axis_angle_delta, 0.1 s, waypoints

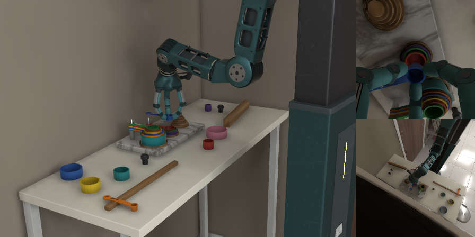R 447 -13 93, 0 0 -100, -74 67 0, 25, tips 0 -22 152, 18 10 151, -18 10 152. Base. Camera -588 1151 590, 62 -72 -31, -77 -64 -3

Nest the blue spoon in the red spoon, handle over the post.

position: 0.0 0.0 -0.9; rotation: -0.15 -0.51 -0.85 0.1; gripper: 1.1; thumb: 0.0 0.7 -0.3; index: -0.8 -0.5 -0.3; middle: 1.0 -0.5 -0.4
base: 0.1 0.0 0.1
